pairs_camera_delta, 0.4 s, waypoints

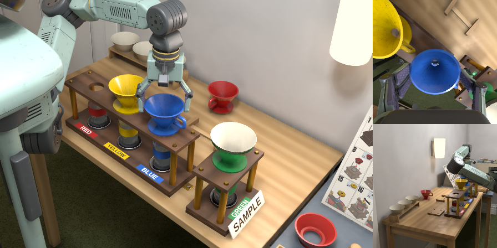R -56 -45 1135, -5 78 63, 100 7 0, 101. Base. Camera 906, 6 -78 -62

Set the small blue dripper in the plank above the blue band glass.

position x=+0 y=+3 z=+2 rotation rx=-0.4 ry=-0.2 rz=+0.2 grip=-5 | base forward=+0 left=+0 turn_left=+0.0
